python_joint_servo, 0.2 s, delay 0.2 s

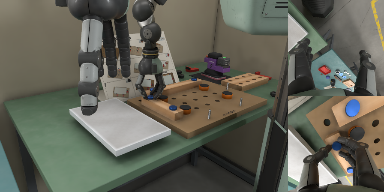R joints 88 51 -122 131 -65 -22 -34, 332 -234 71, -1 -1 -100, -94 -33 1, 27, tips 0 -21 146, 23 13 145, 0 24 148, -23 13 145. L joints 138 67 -128 134 -84 17 62, 380 332 300, -1 0 -100, 0 100 0, 126, tips 0 76 145, 23 -74 147, 0 -74 147, -23 -74 147. Torso joints 870. Base. Camera 301 660 405, 6 -93 -36, -100 -6 0
right.servo_j([1.538, 0.886, -2.121, 2.281, -1.136, -0.378, -0.589])
right.gripper.move(0.027)
right.move_thumb(0.000, -0.021, 0.146)
right.move_index(0.023, 0.013, 0.145)
right.move_middle(0.000, 0.024, 0.148)
right.move_ring(-0.023, 0.013, 0.145)
left.servo_j([2.413, 1.168, -2.239, 2.335, -1.459, 0.305, 1.081])
left.gripper.move(0.126)
left.move_thumb(0.000, 0.076, 0.145)
left.move_index(0.023, -0.074, 0.147)
left.move_middle(0.000, -0.074, 0.147)
left.move_ring(-0.023, -0.074, 0.147)
torso.move(0.870)
base.move(0.000, 0.000, 0.000)

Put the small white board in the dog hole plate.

right.servo_j([1.543, 0.887, -2.119, 2.286, -1.141, -0.374, -0.584])
right.gripper.move(0.031)
right.move_thumb(0.000, -0.024, 0.145)
right.move_index(0.023, 0.021, 0.146)
right.move_middle(0.000, 0.023, 0.147)
right.move_ring(-0.023, 0.021, 0.146)
